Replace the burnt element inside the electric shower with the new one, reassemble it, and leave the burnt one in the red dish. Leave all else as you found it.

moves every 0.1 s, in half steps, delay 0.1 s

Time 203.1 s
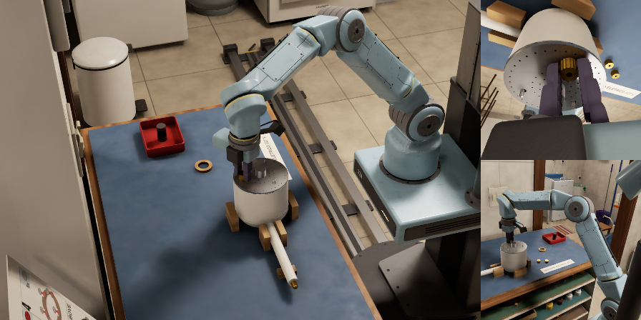C539 R496789592500600500439500579016e553730651

R494500498500606500500
R493500500500608500500
R493500500498608499500
R492500501498606499500
R493500503500606500500
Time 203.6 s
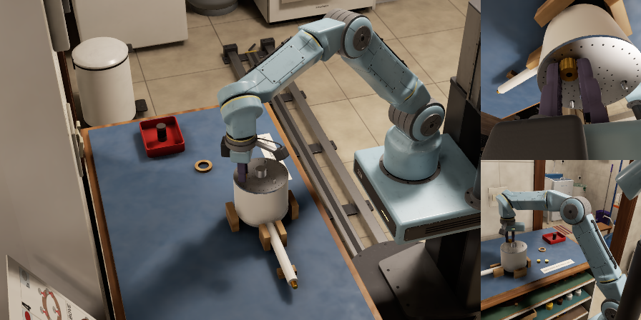C539 R495789592500600500535500594016e555730646

R494500505500606500500
R495500506500608500500e507500493
R495500506500608500500
R497500508498608499500
R500500507498606499500
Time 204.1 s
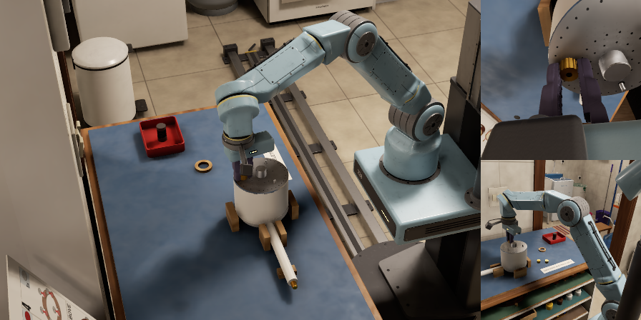C539 R493789593500600500598500519016e558730643

R501500508500606500500
R503500507500606500500
R504500505500606500500
R505500506498608499500
R506500505498594499510
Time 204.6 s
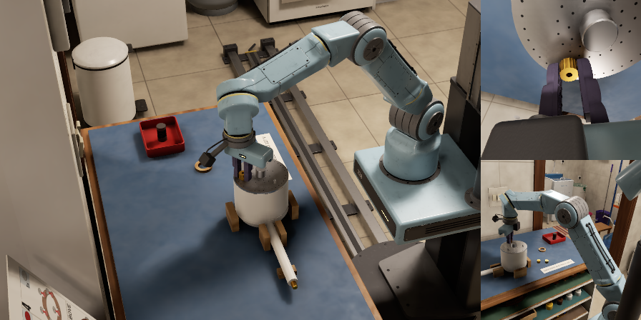C539 R494789595500600500569500427016e563729639

R503500502500554500500
R501500498500516500500
R500500500
R500500500500486500500
R494500501500446500500
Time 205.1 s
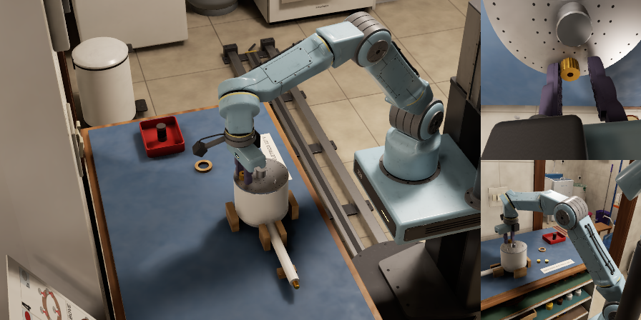C539 R494789595500600500553500415026e564728638

R488500499500410500500
R488500496500394500500
R493500493500394500500
R497500490502396501500
R498500489502392501500e479506515
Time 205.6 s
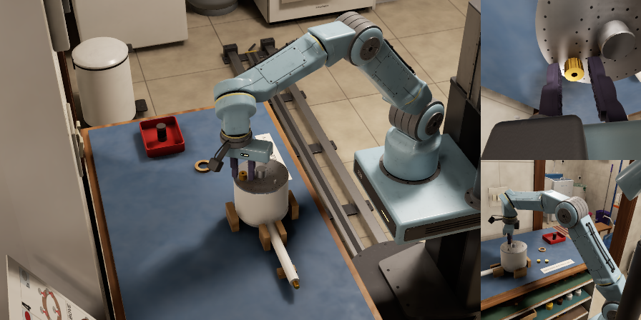C539 R492789594500600500600500491026e559730641

R502500487500392500500
R503500490500394500500
R507500490500394500500
R509500491502394501500
R510500493502394501500
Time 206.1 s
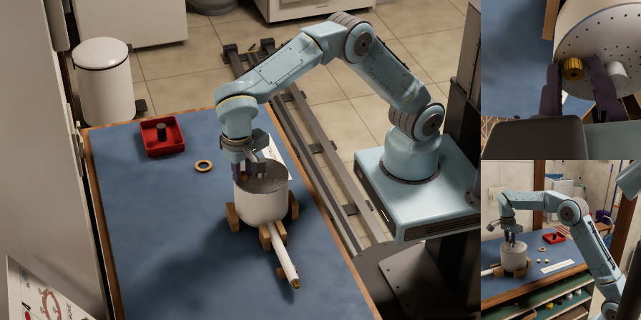C539 R493789591500600500560500580026e555731645

R511500495500394500500
R511502498500396500500
R512500501500394500500
R512500501502392501500
R509500504502394501500
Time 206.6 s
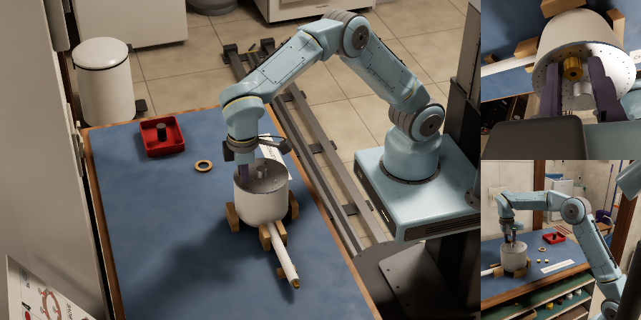C539 R496789591500600500465500594026e554730649

R510500507500394500500e490498525
R509500509500394500500e487498528
R507500510500392500500
R505500511500394500500
R502500511500394500500
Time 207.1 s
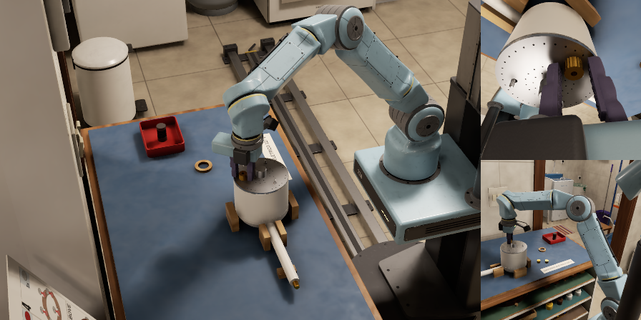C539 R498789593500600500402500520026e551729655

R499502512500396500500
R497500510500398500500
R495500511500398500500
R494500508499400502500
R492500504499400502500
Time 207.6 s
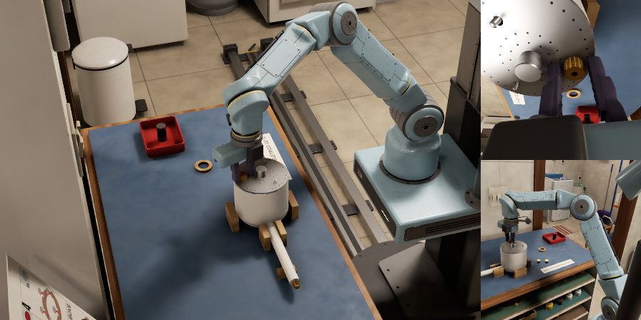C539 R497789596500600500428500431026e548730660

R488500499500400500500
R490500497500424500474e478516506
R496500499500466500500
R499500502500492500500
hold
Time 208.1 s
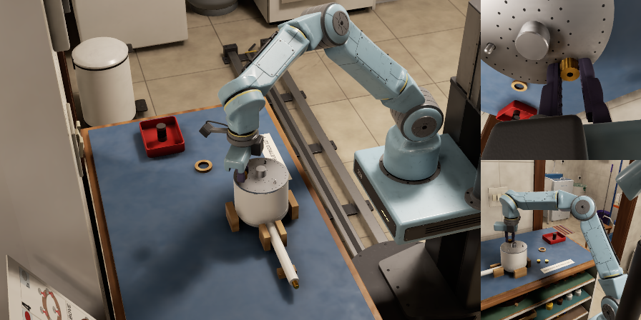C539 R496789596500600500474500403017e544733662

hold
hold
hold
hold
R504500498500544500500
R505500496500588500500
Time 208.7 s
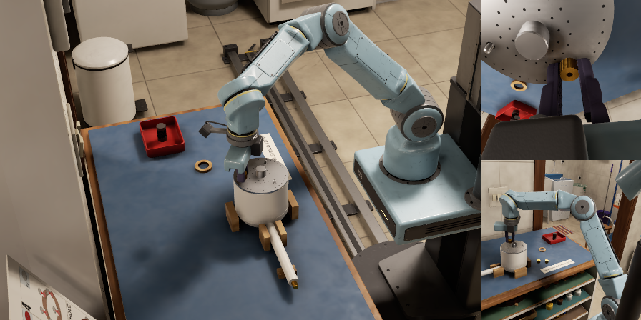C539 R496789596500600500470500405016e545733661

R506500495500600500500
R505500494500602500500
R505500494500602500500
R502500494500604500500
R500500493500604500500
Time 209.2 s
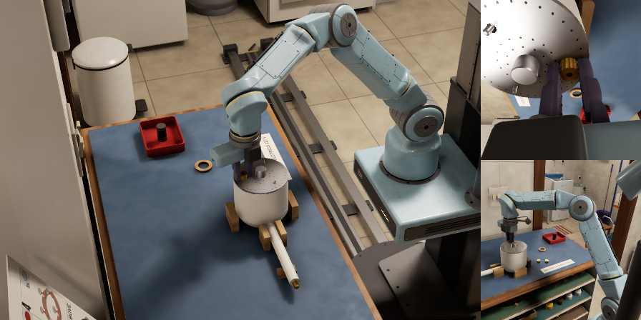C539 R497789594500600500405500470016e550730656

R500500493500602500500e507500487
R497500493498602499500
R496500495498604499500
R496500495500606500500
R495500494500608500500
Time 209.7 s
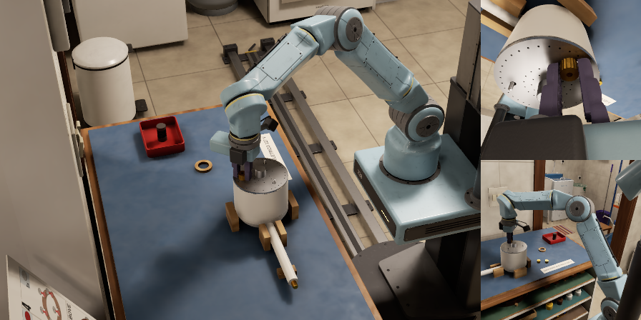C539 R497789592500600500422500562016e552730652

R494500495498608499500
R494500498498606499500
R493500500500606500500
R493500500500608500500
R493500503498608499500
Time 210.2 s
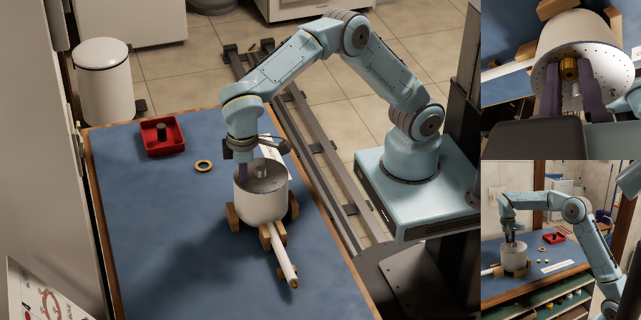C539 R495789592500600500512500599016e555730647

R494500505498608499500
R495500504498606499500
R496500505500608500500e506498492
R498500506498606499500
R497500508498606499500
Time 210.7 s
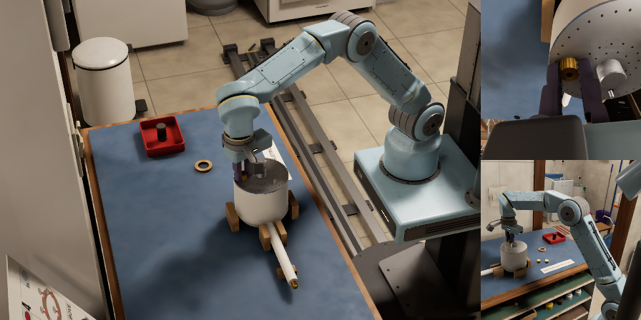C539 R493789593500600500590500543016e557729644

R500500507498608499500
R503500507498608499500
R503500507498608499500
R505500506500608500500
R504500505500592500510
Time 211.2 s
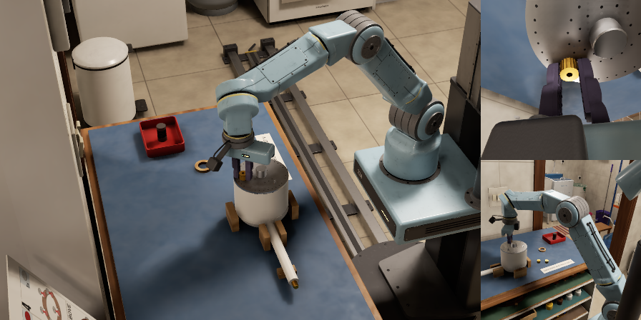C539 R493790595500600500584500445016e562729640

R503500502498552499500
R502500501498516499500
R502500501500502500500
R498500499500486500500
R494500498500446500500
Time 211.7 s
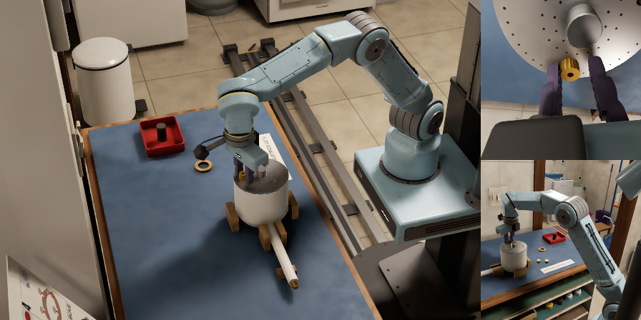C539 R494789595500600500562500421027e563729639

R488500499500410500500
R491500496500396500500
R494500491502394501500
R498500489500394503500
R501500488500394500500
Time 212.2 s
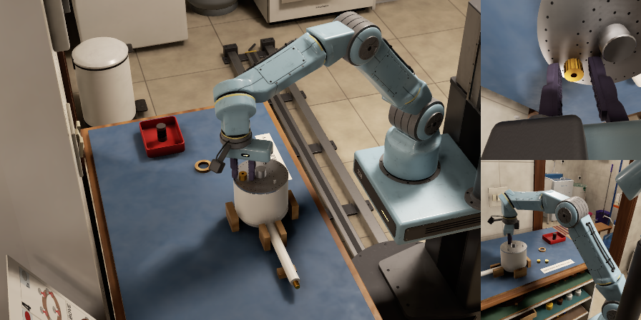C539 R492789594500600500600500496027e558730642

R503500490500394500500
R505500489500392500500e484504515
R509500491502394501500e485502517
R507502493502394501500
R509502494500394500500
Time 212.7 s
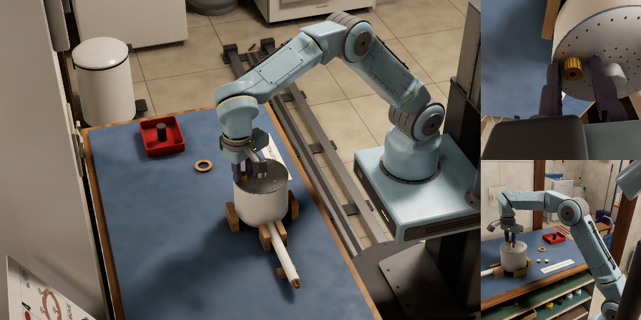C539 R493789591500600500557500582027e554731646

R511500498500394500500
R513498499500392500500
R512498501500394500500
R510502503502394501500
R511502505502394501500
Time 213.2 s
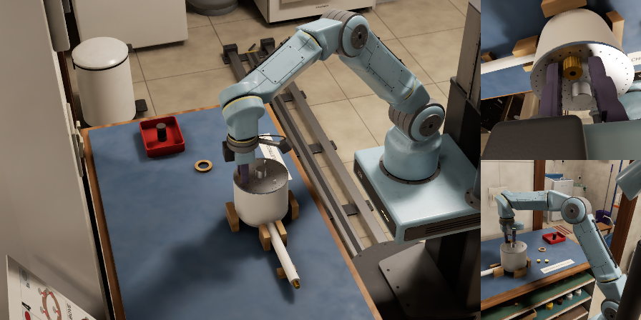C539 R496789591500600500461501592027e553730650

R510500507500394500500
R506500509500394500500
R505500511500396500500e488500526
R502500511500398500500
R501500513500398500500
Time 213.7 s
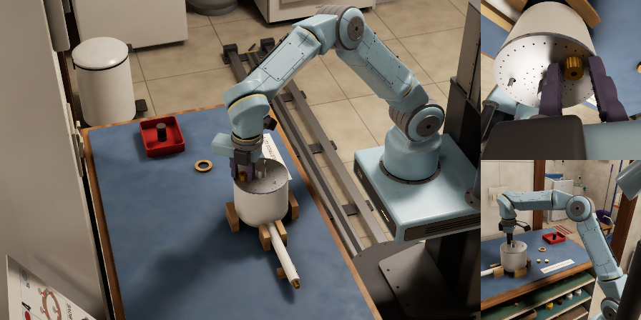C539 R498789593500600500401500517027e550730656

R499500512500396500500
R497500510500398500500
R493500510500400500500
R493500507500398500500
R490500503499400502500
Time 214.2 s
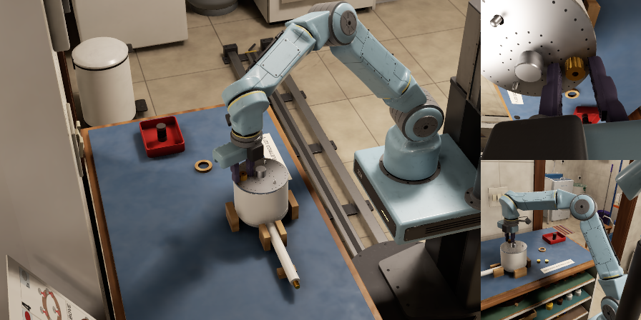C539 R497789596500600500430500429027e547731660

R488500499500402500500e477516511
R491500496500420500473e478516506
R494502498500458500500
hold
hold
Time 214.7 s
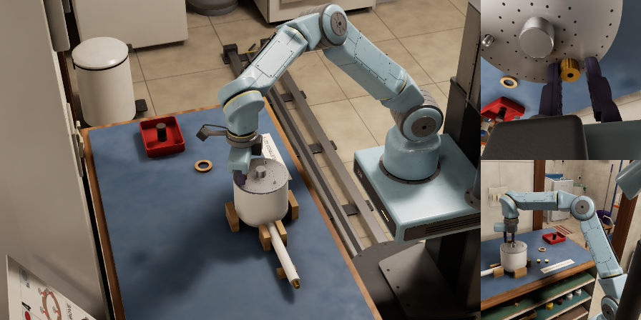C539 R495790596500600500488500401017e544734662

hold
hold
hold
hold
R504500498500544500500
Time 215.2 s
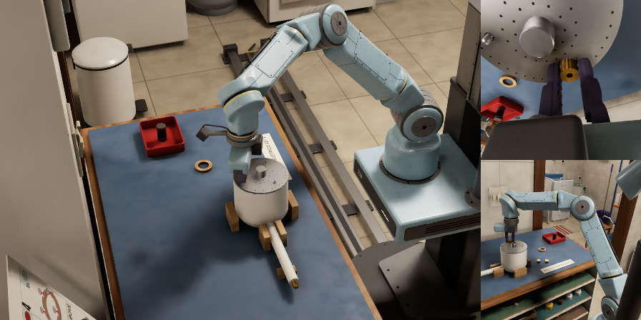C539 R495790596500600500487500401017e544734662

R505500496500586500500
R506500495500602500500
R505500496498602499500
R505498496500602500500
R504500495500602500500
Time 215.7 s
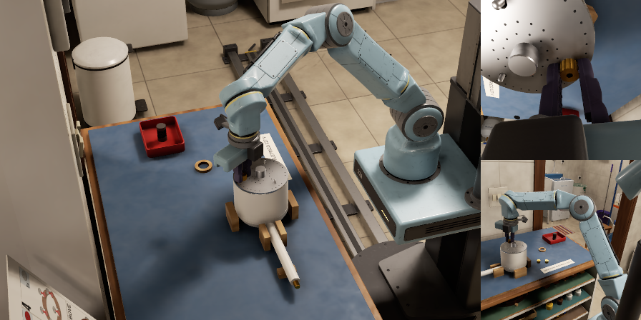C539 R497790595500600500420500440017e548731658

R503500492500604500500e509498487
R501498491500604500500
R500498493498602499500
R497498493500604500500
R497498493500606500500
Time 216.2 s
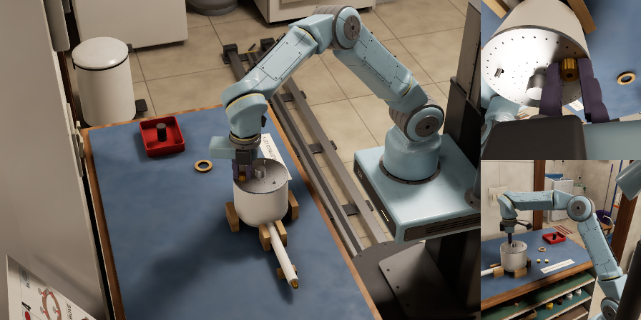C539 R497790593500600500405500532017e551730654

R496498495500608500500
R495498496500606500500
R492498497498606499500
R494498498498606499500
R493498500500608500500
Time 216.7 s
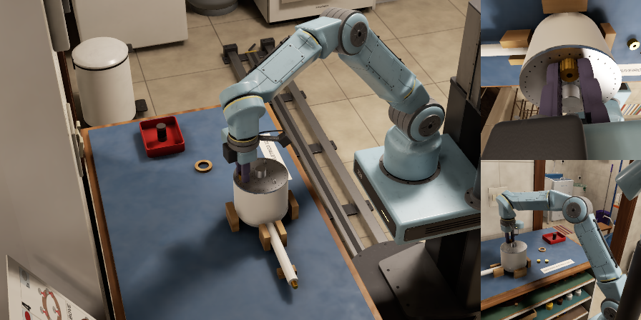C539 R496790592500600500477500597017e554730649

R492500501500608500500e504502488
R493500503498608499500
R494500505498608499500
R496498505500608500500
R496500505498606499500
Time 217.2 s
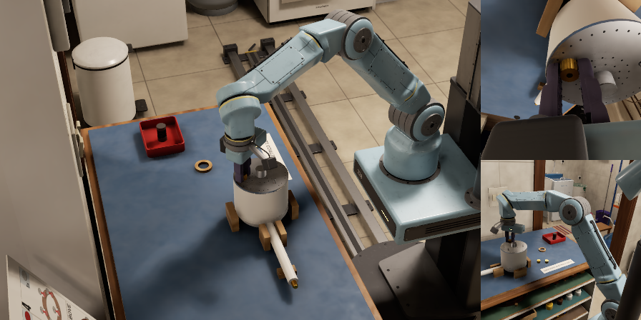C539 R494790592500600500571500570016e556730645

R497500508498606499500
R500500507498608499500
R501500506498606499500
R503500507498606499500
R503500507498608499500
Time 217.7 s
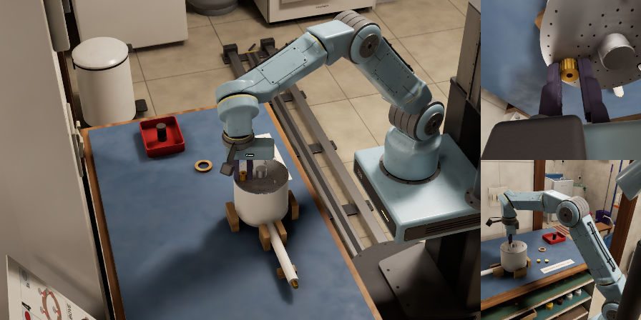C539 R493790594500600500597500476017e560729641

R504498505500592500510
R502498504500554500509
hold
hold
R498500499500486500500
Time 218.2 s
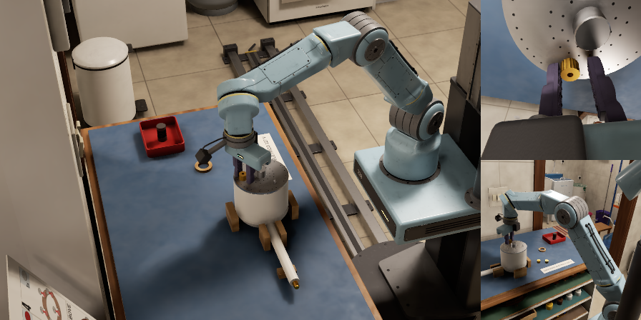C539 R494790595500600500571500430026e562729639

R494502498500446500500
R490502497500410500500e475506517
R490500493500394500500e474506518
R495498489500392500500e481506513
R501500488500394500500e486506509
